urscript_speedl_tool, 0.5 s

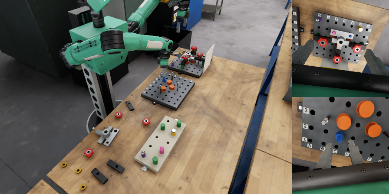R 94 722 1020, 1 100 0, -13 0 -99, 34. L 232 538 1307, -1 100 0, 51 1 86, 110. Base. Camera 824, -3 67 74, 100 4 0

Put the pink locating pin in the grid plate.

speedl(in_tool([0.007, 0.193, -0.045, 0.00, 0.00, 0.00]), a=5) # right
rq_move(151) # right
speedl(in_tool([0.000, 0.000, 0.000, 0.00, 0.00, 0.00]), a=5) # left
rq_move(0) # left
set_base([0.000, 0.000, 0.000])
